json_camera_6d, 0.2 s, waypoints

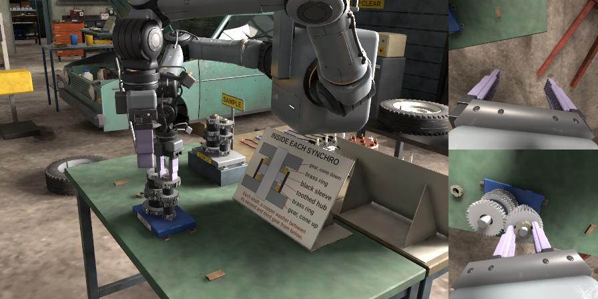R -182 81 1388, -1 94 34, 85 19 -50, 37. L -153 3 825, -1 94 34, 22 33 -92, 94. Base. Camera 732, 1 -94 -34
{"right": {"position": [-0.182, 0.081, 1.388], "rotation": [0.532, -0.280, 0.799, 0.847, 0.192, -0.496], "gripper": 0.037}, "left": {"position": [-0.153, 0.003, 0.825], "rotation": [0.974, -0.063, 0.216, 0.224, 0.335, -0.915], "gripper": 0.094}, "base": [0.000, 0.000, 0.000]}

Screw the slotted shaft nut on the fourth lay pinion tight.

{"right": {"position": [-0.182, 0.081, 1.388], "rotation": [0.540, -0.278, 0.794, 0.841, 0.195, -0.504], "gripper": 0.047}, "left": {"position": [-0.153, 0.003, 0.825], "rotation": [0.974, -0.063, 0.216, 0.224, 0.334, -0.915], "gripper": 0.094}, "base": [0.000, 0.000, 0.000]}
